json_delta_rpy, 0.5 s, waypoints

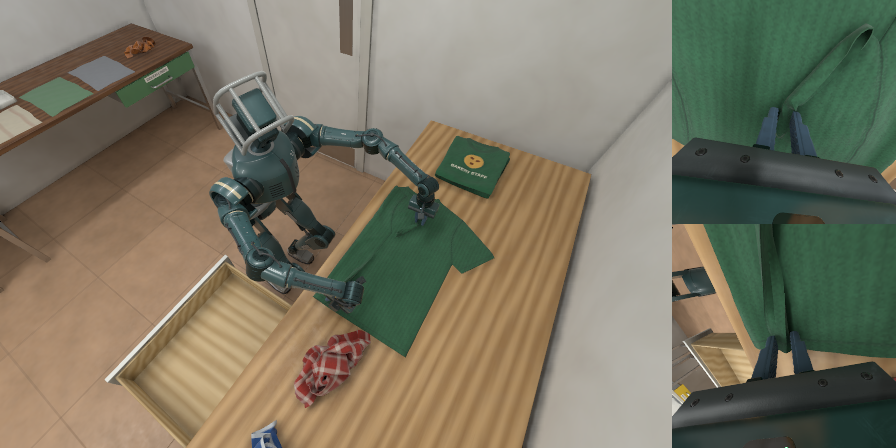R 520 -275 826, -43 0 -90, 90 0 -43, 19. L 644 224 828, 5 -1 -100, -100 -1 -5, 19. Base. Camera 790 -587 1902, -34 46 -82, 84 55 -4

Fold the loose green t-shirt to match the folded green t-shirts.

{"right": {"position": {"x": 10.1, "y": -0.6, "z": -0.6}, "rotation": {"roll": -0.1, "pitch": -7.0, "yaw": 0.0}, "grip": 0.20}, "left": {"position": {"x": 10.7, "y": -0.3, "z": -0.6}, "rotation": {"roll": 0.0, "pitch": -3.6, "yaw": 0.0}, "grip": 0.20}}
